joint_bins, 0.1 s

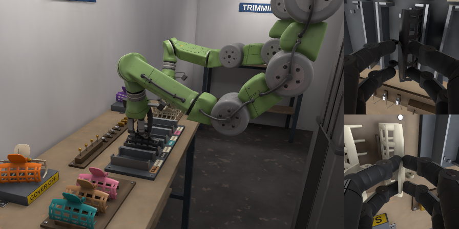R joints 19 5 62 29 153 129 26, 543 -275 935, -1 34 -94, -2 94 34, 0, tips 18 -6 146, 18 7 146, -18 7 146, -18 -7 146. L joints -5 6 26 82 145 143 48, 513 77 938, 1 -34 -94, -2 94 -34, 13, tips 19 14 147, 18 -15 146, -18 -15 146, -18 14 146. Torso joints 790. Base. Camera 190 898 1333, 24 -90 -35, -96 -27 4

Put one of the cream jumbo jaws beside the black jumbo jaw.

128 127 133 127 124 134 125 0 128 128 128 128 128 128 128 128 128 128 128 128 130 127 133 128 122 136 121 28 128 128 128 128 128 128 128 128 128 128 128 128 128 128 128 128
